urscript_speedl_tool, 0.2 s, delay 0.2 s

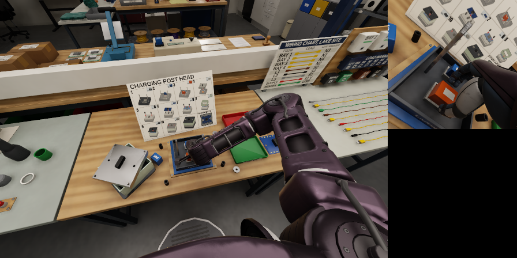R -14 581 313, -1 100 0, -22 0 98, 43, tips 12 11 104, 19 67 105, 5 66 105, -8 35 49, -18 33 45. Base. Head -13 52. Camera 642, 0 78 62, 100 0 0

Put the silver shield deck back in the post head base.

speedl(in_tool([0.027, -0.003, -0.217, 0.01, -0.03, -0.22]), a=5)
rq_move(126)
set_thumb([0.000, 0.000, 0.000])
set_index([0.000, 0.000, 0.000])
set_middle([0.000, 0.000, 0.000])
set_ring([0.000, -0.005, 0.010])
set_little([0.003, -0.002, 0.013])
set_base([0.000, 0.000, 0.00])
set_head([0.00, 0.00])
